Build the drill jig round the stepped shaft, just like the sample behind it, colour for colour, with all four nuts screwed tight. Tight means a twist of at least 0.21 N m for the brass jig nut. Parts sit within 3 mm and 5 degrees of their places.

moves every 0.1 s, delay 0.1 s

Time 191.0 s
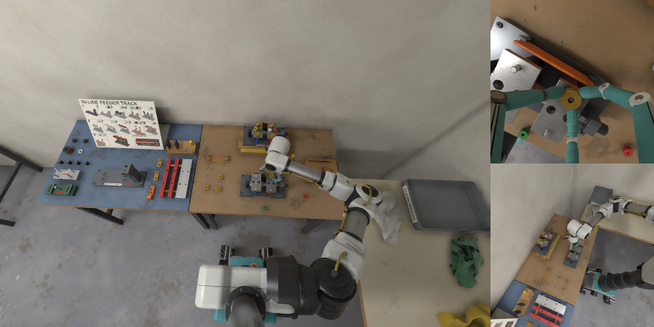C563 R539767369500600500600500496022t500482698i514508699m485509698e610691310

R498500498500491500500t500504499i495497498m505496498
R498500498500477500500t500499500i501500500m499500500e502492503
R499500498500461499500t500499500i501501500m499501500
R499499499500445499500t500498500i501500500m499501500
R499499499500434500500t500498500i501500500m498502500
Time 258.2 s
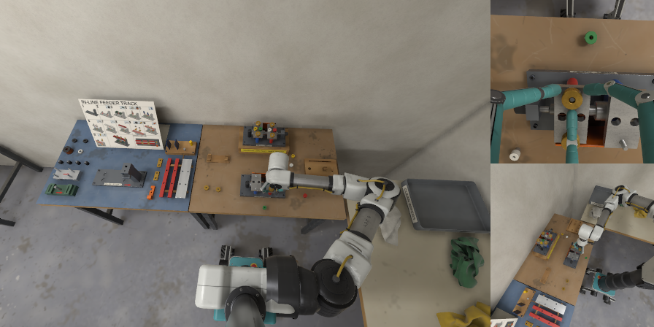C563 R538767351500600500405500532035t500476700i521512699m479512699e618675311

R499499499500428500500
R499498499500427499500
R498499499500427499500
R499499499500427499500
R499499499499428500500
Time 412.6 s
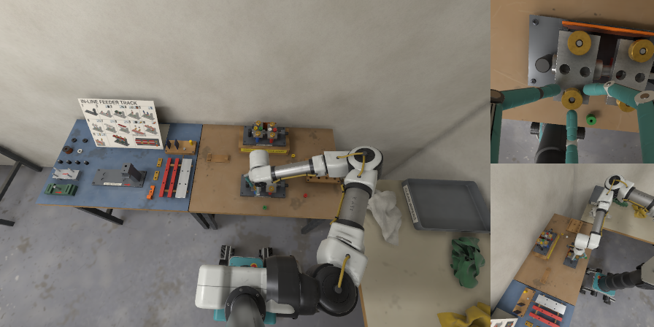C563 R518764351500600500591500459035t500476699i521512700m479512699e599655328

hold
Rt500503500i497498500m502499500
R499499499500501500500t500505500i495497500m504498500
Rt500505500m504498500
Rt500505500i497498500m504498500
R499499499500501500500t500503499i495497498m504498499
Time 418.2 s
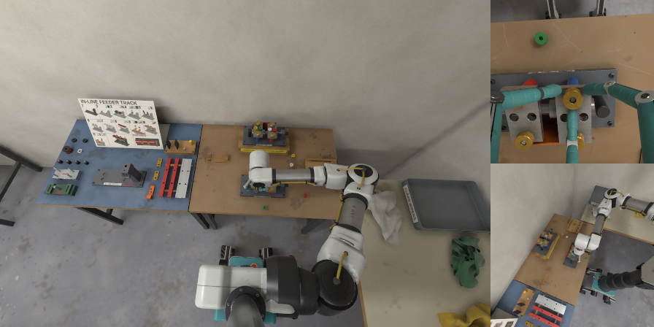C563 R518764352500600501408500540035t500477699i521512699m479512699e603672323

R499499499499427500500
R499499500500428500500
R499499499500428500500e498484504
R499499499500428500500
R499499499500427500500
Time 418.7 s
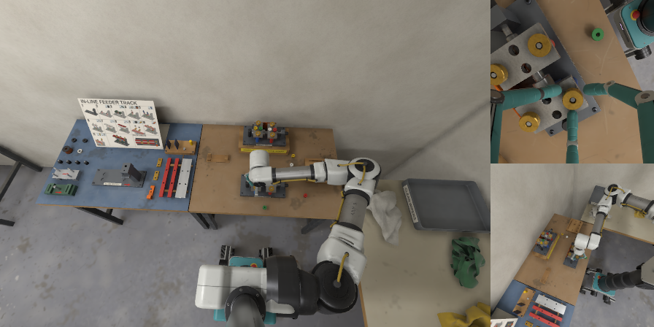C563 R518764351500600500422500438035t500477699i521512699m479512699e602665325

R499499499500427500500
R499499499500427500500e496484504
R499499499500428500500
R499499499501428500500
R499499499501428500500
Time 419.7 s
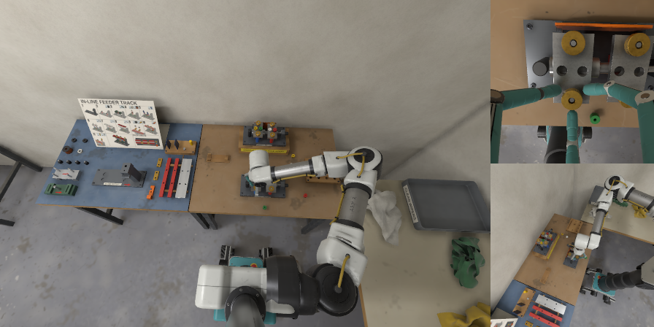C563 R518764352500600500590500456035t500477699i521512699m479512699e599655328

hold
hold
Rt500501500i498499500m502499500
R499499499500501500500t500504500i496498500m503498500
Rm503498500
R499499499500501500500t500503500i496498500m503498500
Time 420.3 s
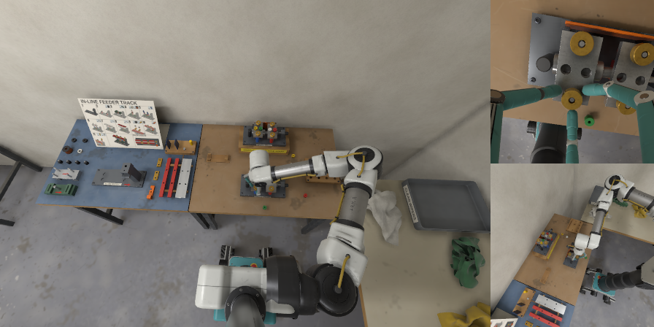C563 R518764351500600500591500459029t500479699i518510699m481511699e599654328

R499499499500501500500t500503500m503498500
R499499499500502500500i496498499m504498499
R499499499500505500500t500508497i489493495m511494496
R499499499500511500500t500513495i482489492m517490493
R499499499501524500500t500514495i481489493m518490493
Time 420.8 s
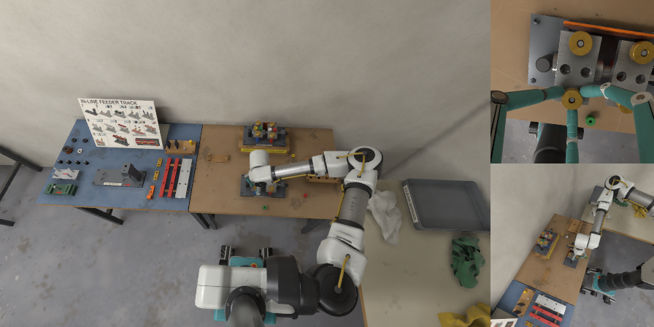C563 R518764351500600500590500456023t500482699i515509699m484509699e599655327

R499499499501539499500m517489493
R499499499500554499500i481490493m517488493e503508498
R499499499500564500500t500514495i480490492
R499499499500570500500m518488493
R499499499500572500500i479490492
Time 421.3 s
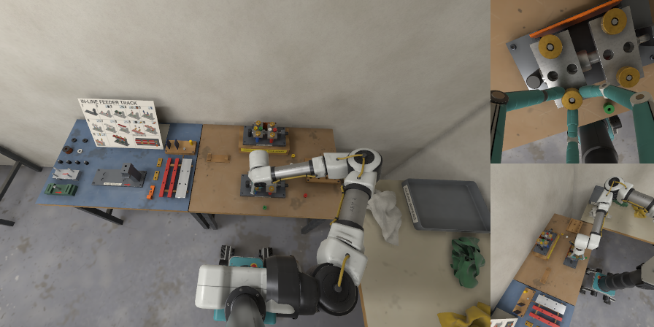C563 R518765351500600500541500409022t500483698i515508699m485509698e600659326

R499499499500572500500t500515495m518487492e505512496
R499499499500572500500
R499498499501572500500
R499499499501572500500
R499499499500572500500
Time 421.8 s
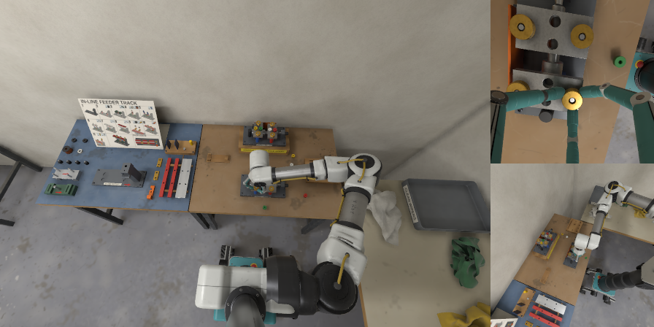C563 R518765351500600500440500420022t500483698i515508699m485509698e602665325

R499499499500572500500e504514495
R499499499500572500500
R499499499500572500500
R499499499500572500500e503514495
R499499499500573500500
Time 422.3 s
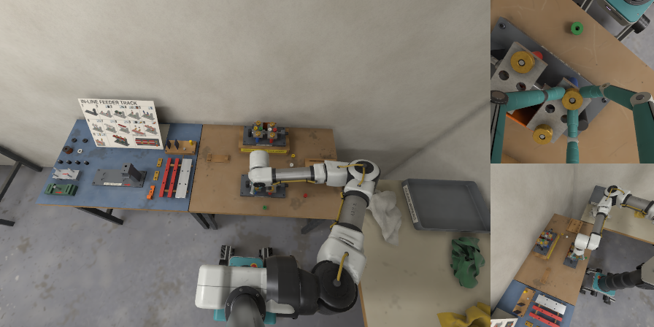C563 R518765351500600500401500514022t500483698i515508699m485509698e603672323

R499499499500572500500
R499499499500572500500
R499499499500572500500e502515494
R499499499500572499500
R499499499500573499500
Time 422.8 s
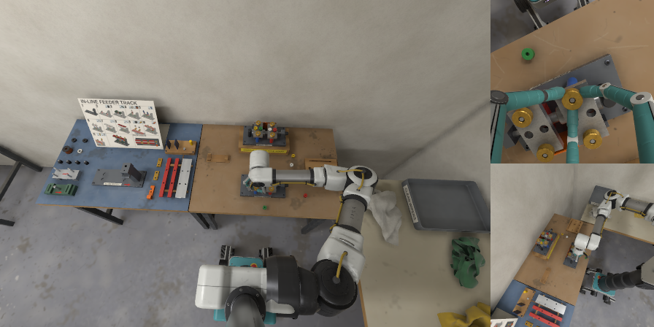C563 R518765351500600500466500594022t500483698i515508699m485509698e603679321

R499499499500572500500
R500499499501572500500e502517492
R500499499501572500500
R499499499500572500500i478489491m518487492
R499499499500569500500e500516493
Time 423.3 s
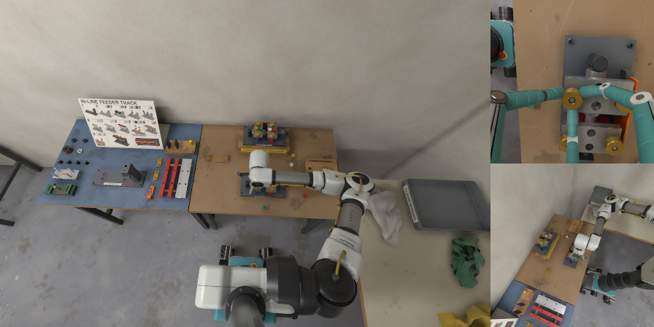C563 R518765351500600500566500575022t500483698i515508699m485509698e603687317

R499499499500549500500
hold
hold
hold
hold
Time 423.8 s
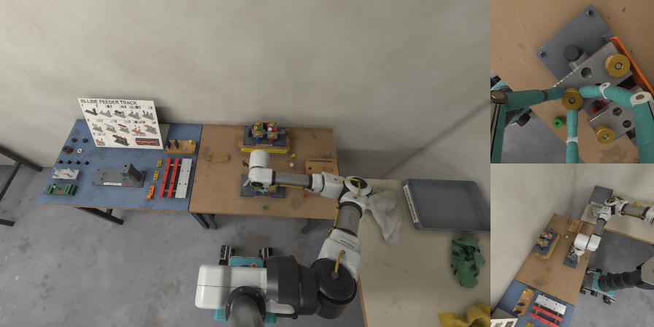C563 R518764352500600500595500531022t500483698i515508699m485509698e603689316

R499498499500497500500t500511497i483492494m514490495
R499498499500492500500t500504499i494497498m505496498
R499499499500478500500t500499500i501500500m499500500
R499499499500462500500t500499500i501500500m499501500
R499499499500446500500t500499500i502500500m499501500
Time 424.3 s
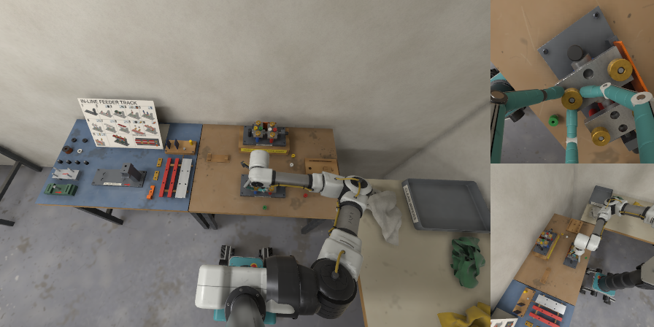C563 R518764352500600500586500551026t500481698i516510699m483509699e603688317

R499499499500436500500t500499500i502500500m499501500e503482506
R499499499500430500500
R499499499500428500500
R499499499500427500500e502480506
R500498499500427500500t500499500i502502500m499501500
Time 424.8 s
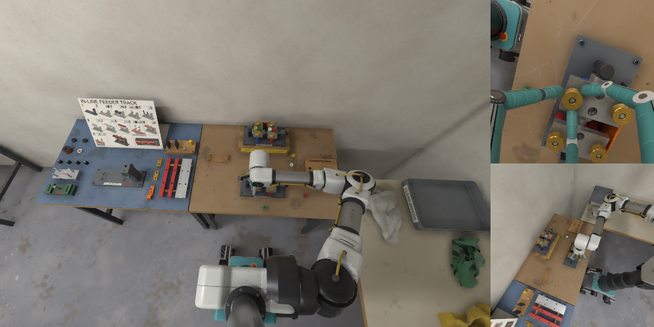C563 R518765352500600500503500600028t500480698i518510699m482510699e603681320

R499499499500427500500t500498500m498501500
R499499499500428499500t500498501
R499499499500428500500t500498501m499501501e500483505
R499499499500428500500
R499499499500427500500t500499500i501500500
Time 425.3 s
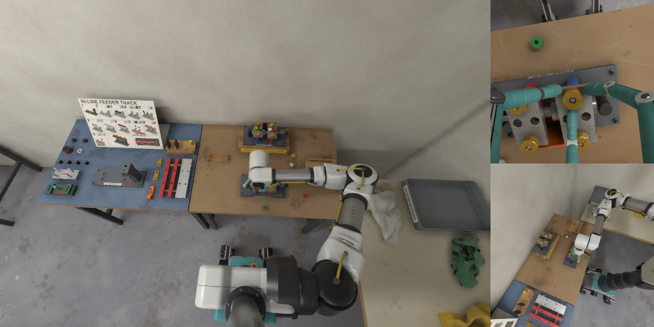C563 R518765352500600500413500550034t500477699i520512699m480512700e603673322

R499499499500427500500
R499499499500427500500e498482505
R499498499500428500500
R499499499500428499500
R499499499500428499500
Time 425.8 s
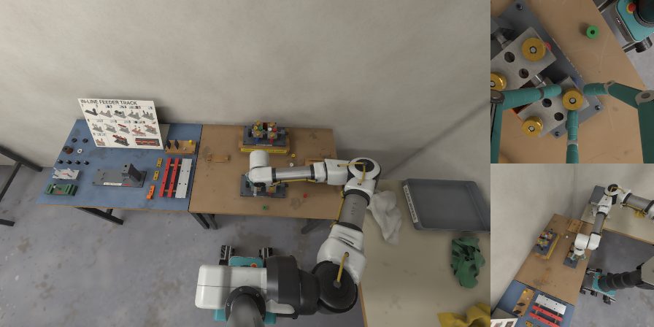C563 R518765351500600500415500447035t500476699i521511699m480512700e602666325

R499499499500427500500
R499499499500427500500e499483503
R499499499500427500500
R499498499500427500500
R499499499500428500500m499500500
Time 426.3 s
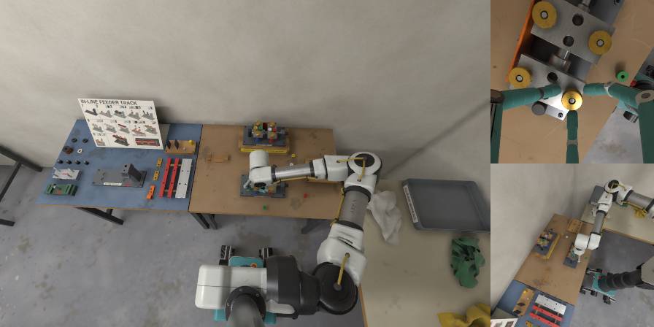C563 R518765351500600500508500400035t500476699i521511699m480512700e600660326

R499499499500428500500
R499499499500428500500e496486503
R499498499500431500500
R499499499500451500500
R499499499500474500500
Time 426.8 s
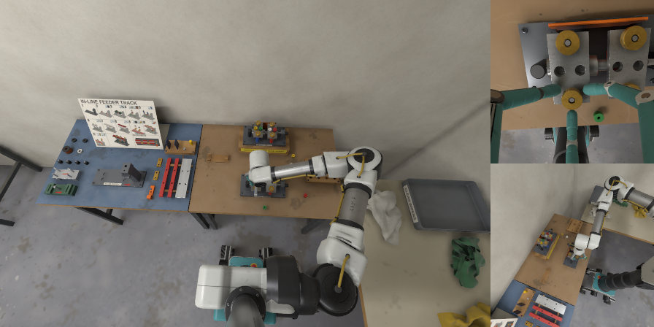C563 R518764351500600500588500453035t500476699i521511699m479512700e599655328

hold
hold
hold
Rt500502500i498500500m503499500
R499499499500501500500t500504500i496498500m505497500
Rt500504500
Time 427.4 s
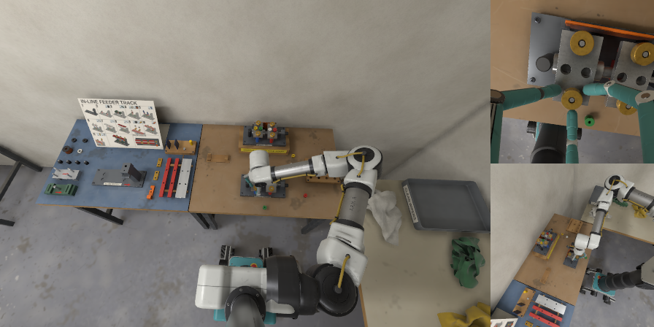C563 R518765351500600500591500460031t500478699i519511699m482511700e598654328

Rt500504500i497498500m504498500
R499499499500501500500t500501500i499500500m502499499
R499499499500502500500t500506498i493496498m508495497
R499499499501505500500t500509497i488493496m513492495
R499499500501510500500t500510496i487493495m514492495
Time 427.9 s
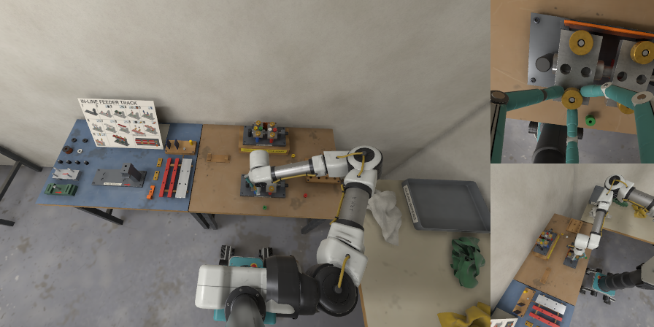C563 R518765351500600500590500457024t500481699i516509699m485509699e599655328

R499499499500524500500t500511497i486492495m515491495
R499498499500539500500t500511497m515490494e503506498
R499498499500552500500m514489494
R499498500500560500500
R499499500500564500500
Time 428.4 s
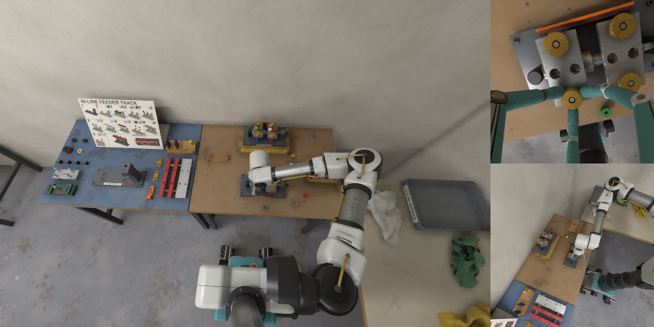C563 R518765351500600500553500415023t500482699i516509699m485509699e600658327

R499499500500566500500e504510497
R499498499500566499500
R499498499500566499500
R499498499500565500500t500512496i484491494m516487493
R500498499500565500500t500511497i486493495m513489495
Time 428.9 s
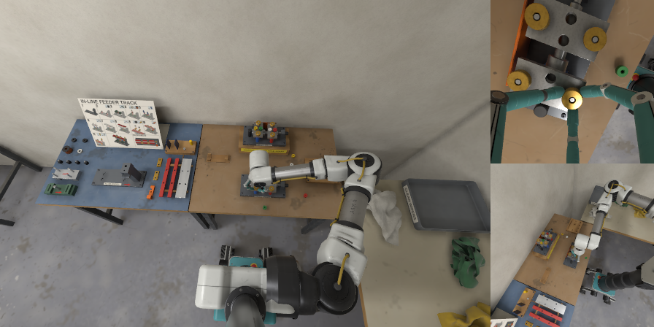C563 R518765351500600500459500409023t500482699i516509699m485509699e601663325

R500498499500565500500
R500498499500566500500e503511496
R499499499500566500500t500510497m514489494
R499498499500566500500
R499499499500566500500
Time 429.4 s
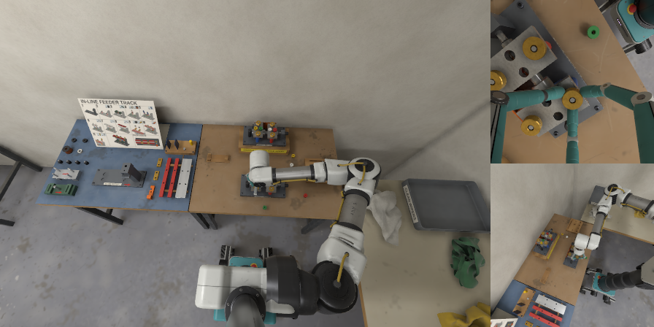C563 R518765351500600500401500483023t500482699i516509699m485509699e603669324

R499498499500566499500
R499498499500566499500e502512496
R499498499500564500500
R499498499501558500500
R499498499501549500500
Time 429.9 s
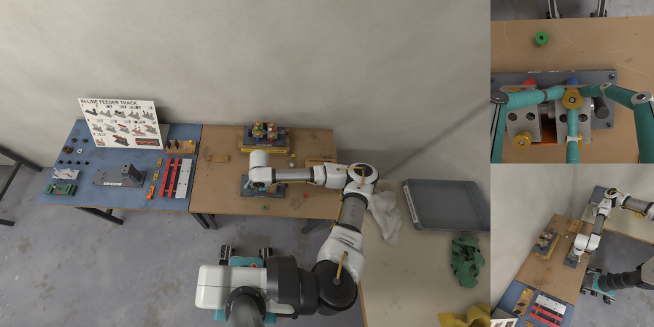C563 R518765351500600500429500571023t500482699i516509699m485509699e603675322

R499498499500532500500
R499498499500516500500
hold
hold
hold
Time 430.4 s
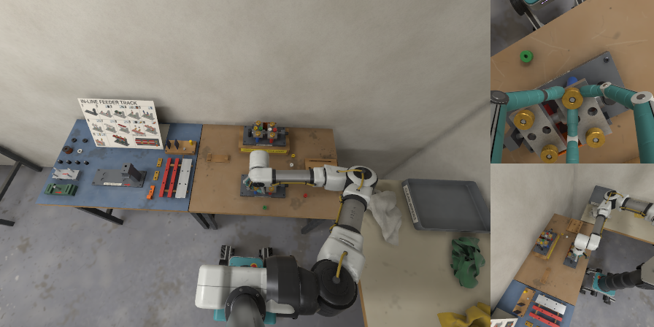C563 R518765351500600500451500587023t500482699i516509699m485509699e603677321

Ri485494495
hold
hold
R499497499
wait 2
Rt500505499i492497498m507494498
Rt500501500i499500500m500500501
Rt500499500i501500500m499500500
Rt500499499i501501499m499501499
Rt500498499i502501499m499501499
Rt500498500i502501500m498501500
Rt500498500m498501500
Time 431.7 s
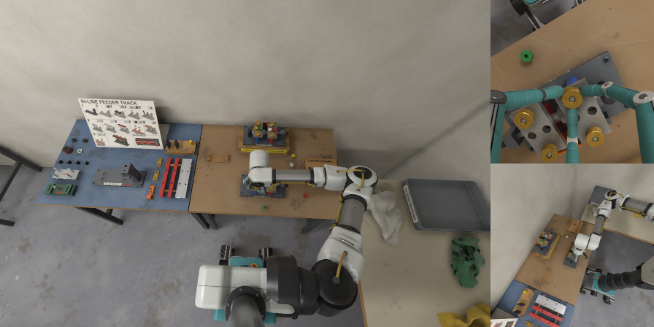C563 R518764352500600500452500587030t500478699i519511699m482511699e603677321

Rt500498501m497501500
Ri501501500
Rm498501500
Rt500499500
hold
hold
Ri501500500
hold
hold
R499500499
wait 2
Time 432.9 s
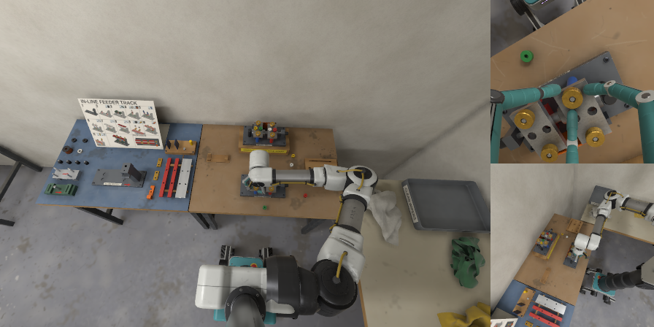C563 R518765352500600500452500587035t500476699i521512699m479512699e603677321

hold
R499500499t500502500i498500500m502499500
Rt500508500i494497500m507496500
Rt500511500i491495500m510494500
R499499499500501500500t500506498i492495498m509495497
R499499499500504500500t500515494i481489492m519489492
R499500499500508500500t500525489i468481484m532482484
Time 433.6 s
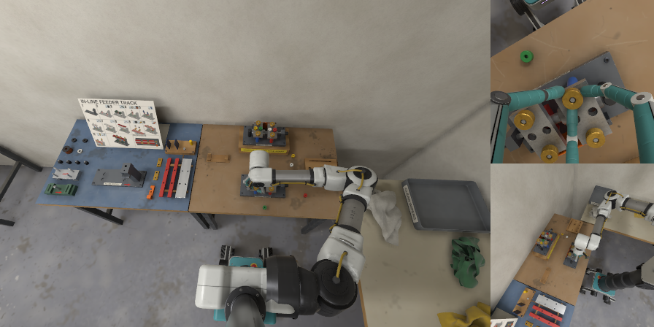C563 R518765352500600500452500588024t500482699i516510699m484509699e603677321

R499499499500510500500t500527489i467480483m533481483
R499498499500511500500t500525490
R499498499500511500500
R499498499500511500500i466482483
R498498499500511500500m531479484
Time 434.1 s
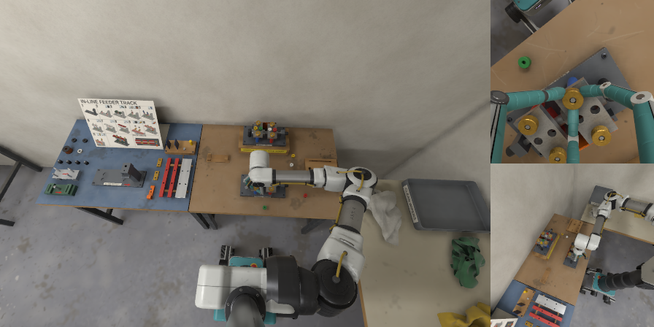C563 R518765351500600500466500594021t500484698i516508699m487510698e603679320

R498498499500511500500e501498500
R498498499500510499500
R498498499500510499500
R499498499500510500500
R499498499500510500500
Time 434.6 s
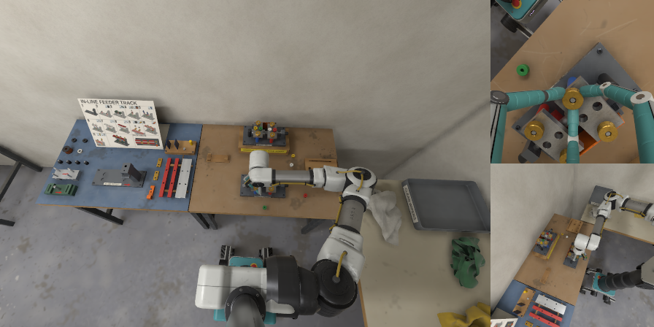C563 R518765351500600500481500598021t500484698i516508698m486509698e603679321

R499498499501509500500i465483483m530478484
R499498499501509500500
R499498499500509500500
R499498499500509500500
R499498499500509500500
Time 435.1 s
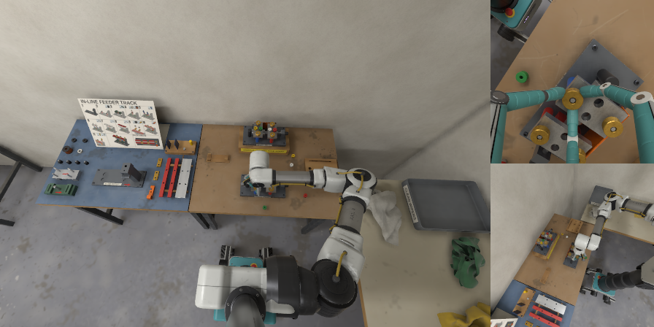C563 R518765351500600500494500600021t500484698i515508698m486509698e603680320

R499498499500509500500
R499498499500508500500
R499498499500508499500
R499498499500508499500
R499498499500507500500
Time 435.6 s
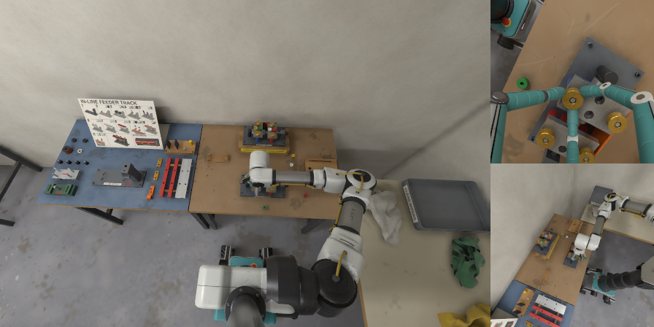C563 R518765351500600500507500600021t500484698i515508699m486509698e603681320

R499498499500505500500
Ri465484483m530478484
hold
hold
hold
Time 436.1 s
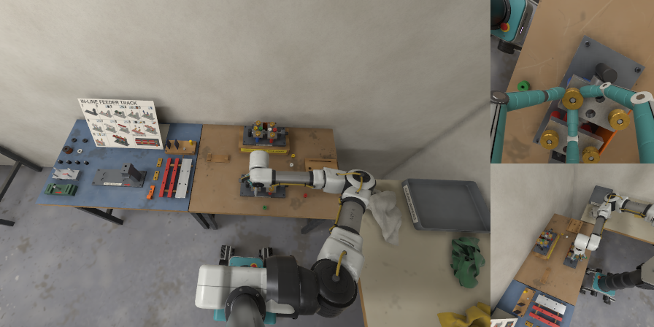C563 R518765351500600500512500599021t500484698i515509698m486509698e603682319

hold
hold
R499497499
hold
Rt500524491i464484483m530477484
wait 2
R499498499500503500500
R499498499500506500500
hold
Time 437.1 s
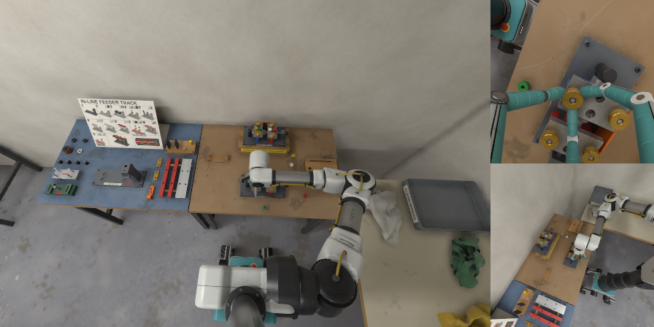C563 R518765351500600500513500599021t500484698i515509698m486509698e603682319

hold
hold
hold
R499497499500504500500
R499497499500506500500
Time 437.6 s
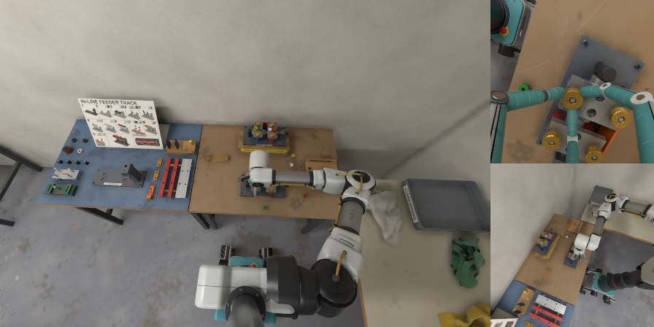C563 R518765351500600500518500598021t500484698i515509699m486509698e603682319

hold
hold
hold
R499498499500504500500
R499498499500506500500i464484482m529476484
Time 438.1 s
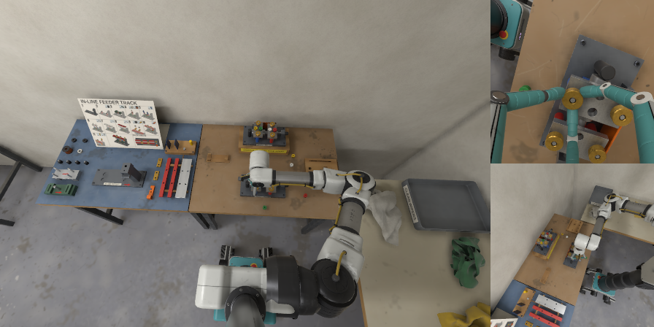C563 R518765351500600500522500597021t500484698i515509699m486509698e603682319

R499498499500506499500
hold
hold
hold
R499497499501503500500
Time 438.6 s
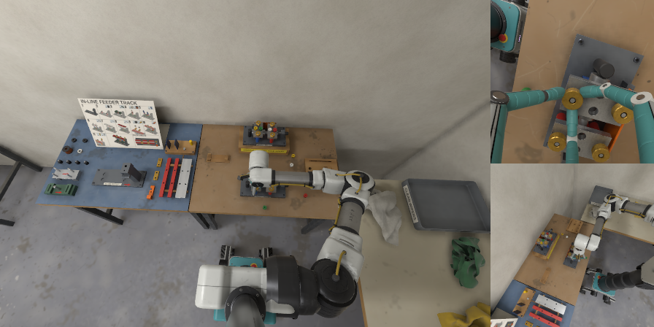C563 R518765351500600500527500596021t500484698i515509698m486508698e603683319

R499497499501506500500
hold
R499498499500504500500
hold
hold
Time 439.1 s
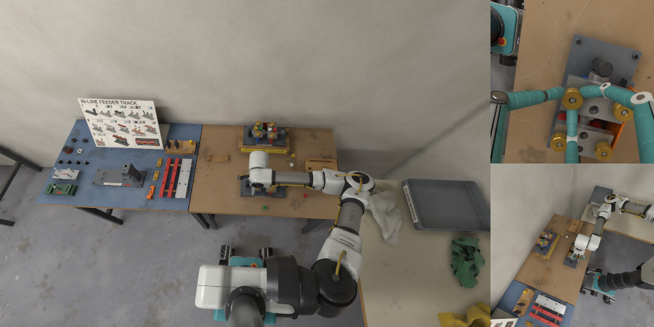C563 R518765351500600500532500595021t500483698i515508698m486508698e603683319

hold
R499497499500503500500
R499497499500506500500
hold
hold
hold
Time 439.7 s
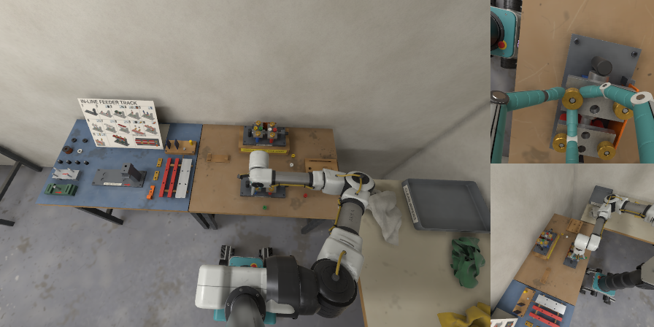C563 R518765351500600500537500593021t500484698i515508698m486508698e603684319

hold
R499498499500504500500
R499498499500506500500
R499497499500506500500t500523492i463485482
hold
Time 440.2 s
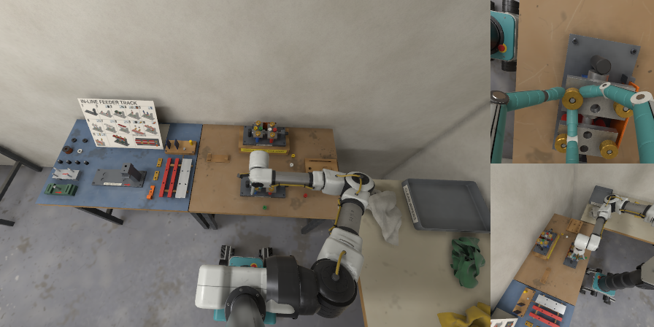C563 R518765351500600500541500591021t500484698i515508698m486509698e603684318

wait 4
Rt500512496i480493492m515487493
Rt500499500i500500501m500500501
R499498499i501501500m499500500
Rt500499500i501501500m499500500
Rt500499500i501501499m499500499
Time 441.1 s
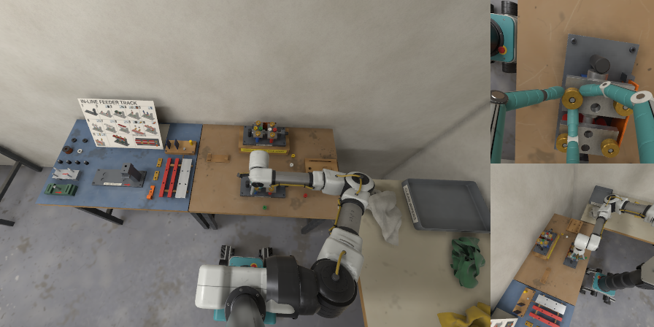C563 R518765351500600500542500591026t500481698i517509699m484510699e603684319

Rt500498500i502501500m498501500
Rt500494500i504503500m494503500
Rt500494501i504503501
Ri503503501
hold
hold
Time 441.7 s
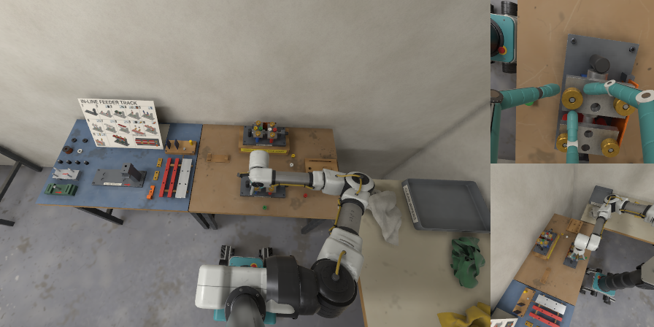C563 R518765351500600500543500590039t500474699i522513700m478513699e603684319

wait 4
R499500499
hold
hold
R499499499
hold
Rt500503500i497499500m502499500
Rt500508500i492496500m506496500
Rt500512500i489494500m509494500
Rt500505500i496497500m509494500
Rt500499500i500500499m504498501
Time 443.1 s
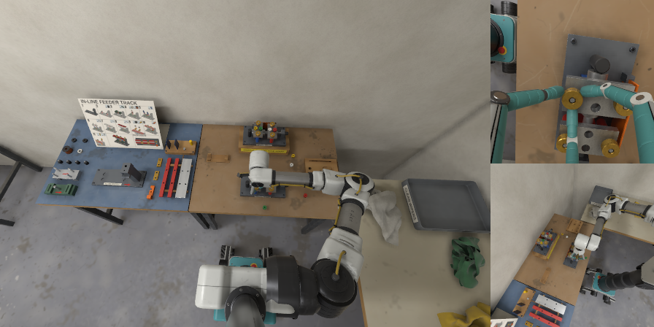C563 R518765352500600500543500590025t500481700i517510700m485509700e603684319

Rt500511496i486491494m512493495
Rt500522492i473484488m523487489
Rt500524491i471483487m525485487
Rt500521493i473485489m523486490
Rm523486490
hold
R499498499500503500500i474484489
R499498499500506500500e501498500
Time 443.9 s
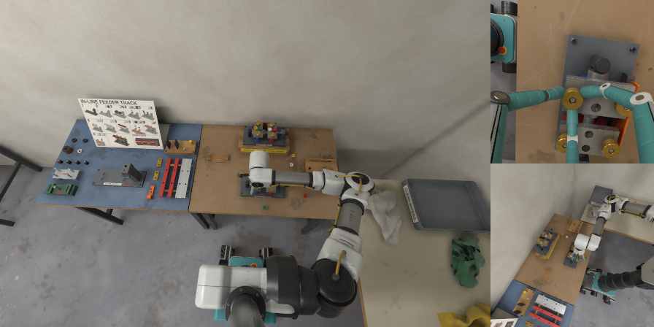C563 R518765351500600500543500590021t500483699i515509699m486509699e603684319

R499498499500508500500
R499499499500509500500
R499499499500509500500t500522492i470484487m525484488
R499498499500508500500t500524491i467483485m528481486
R499498499500506500500t500527489i463481482m530478483
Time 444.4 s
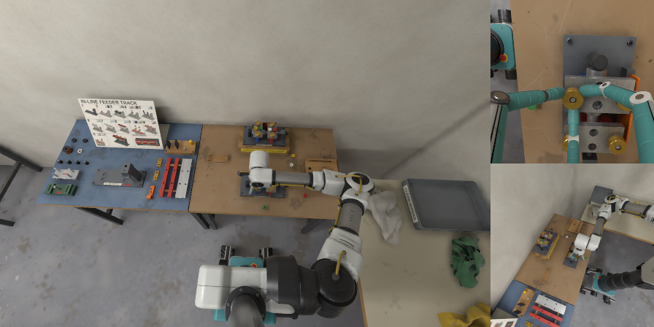C563 R518765351500600500554500584021t500484699i516508699m487510699e603685318

Rt500528489i461481481m531477483
Ri461482481
Ri461483482m530476483
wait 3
R498498500i460484482m529475483
hold
hold
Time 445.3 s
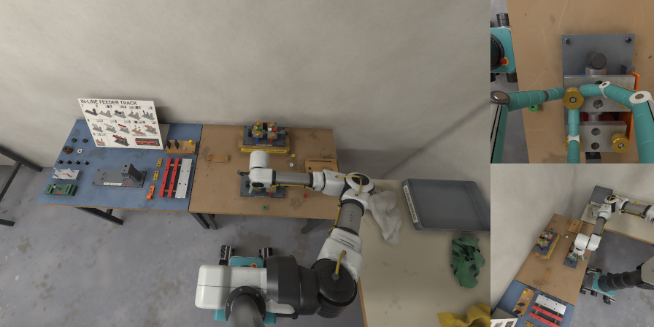C563 R518765351500600500556500583021t500484699i516508699m487510699e603685318

R499497500500503500500
R499497500500506500500
hold
hold
Rt501528489i460484481m529474483
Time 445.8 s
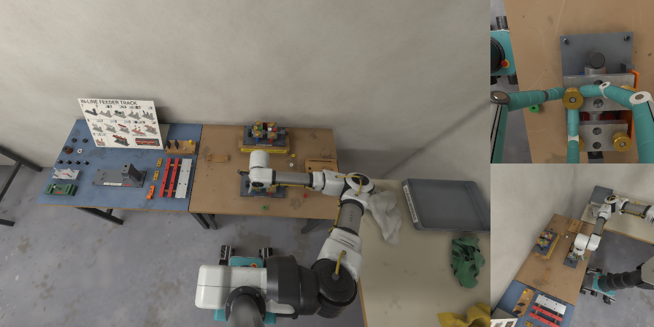C563 R518765351500600500560500580021t500484699i516508699m487509699e603685318

hold
hold
R498498499501504499500
R498498499501506499500
R499498499500506500500
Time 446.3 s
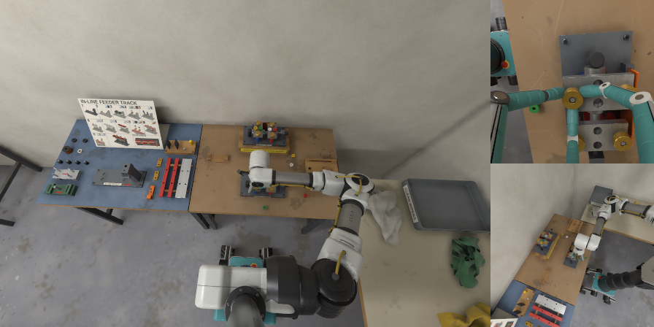C563 R518765351500600500561500579021t500484699i515508699m486509699e603686318

Rt501528489i460485481
hold
hold
R499498500500504499500
R499498500500506499500
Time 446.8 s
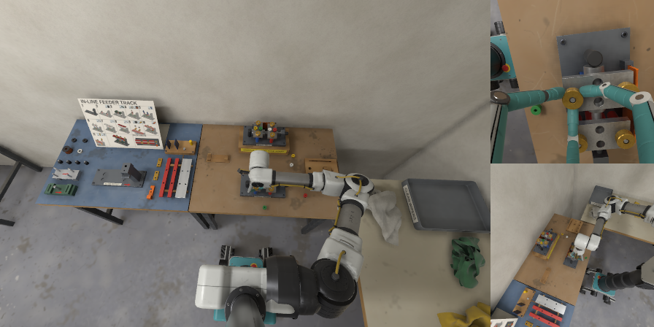C563 R518765351500600500564500577021t500484699i516508699m487509699e603686318

R499497499500506500500t501528489i459486481m529473482
hold
R499498499
hold
hold
